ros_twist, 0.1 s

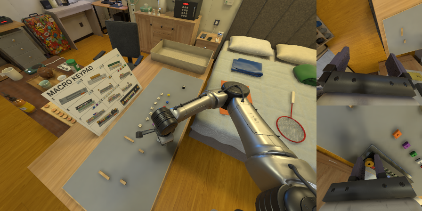R 362 -140 66, 0 0 -100, 99 -12 0, 27. L 351 407 337, 0 0 -100, 0 -100 0, 94. Base. Head -30 54. Camera 223 -36 571, 51 -29 -81, -50 -87 0

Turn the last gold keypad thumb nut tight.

right_twist: {linear: {x: 0.000, y: 0.000, z: 0.000}, angular: {x: 0.00, y: 0.00, z: 2.25}}
right_gripper: {position: 0.027}
left_twist: {linear: {x: 0.000, y: 0.000, z: 0.000}, angular: {x: 0.00, y: 0.00, z: 0.00}}
left_gripper: {position: 0.094}
cmd_vel: {linear: {x: 0.000, y: 0.000}, angular: {z: 0.00}}
head: {pan: 0.00, tilt: 0.00}
